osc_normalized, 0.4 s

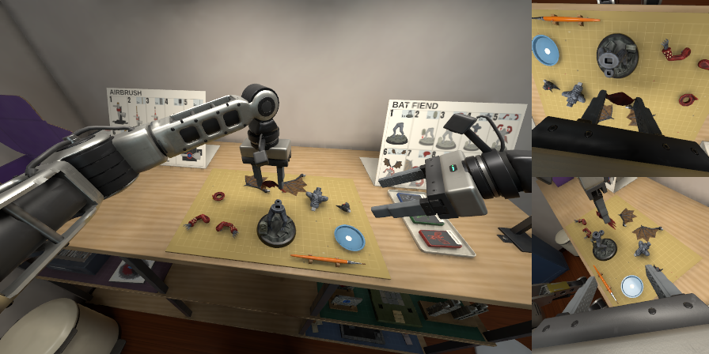R 369 -233 198, 39 59 -71, 84 -55 0, 85. L 481 -11 133, -2 -11 -99, 29 95 -11, 49. Base. Head 0 40. Camera 125 0 452, 76 0 -64, 0 -100 0

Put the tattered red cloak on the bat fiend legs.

[0.000, 0.000, 0.000, 0.000, 0.000, 0.000, -0.55, -0.155, -0.113, -0.056, 0.231, 0.311, 0.198, 0.20, 0.000, 0.000, 0.000, 0.000, 0.000]
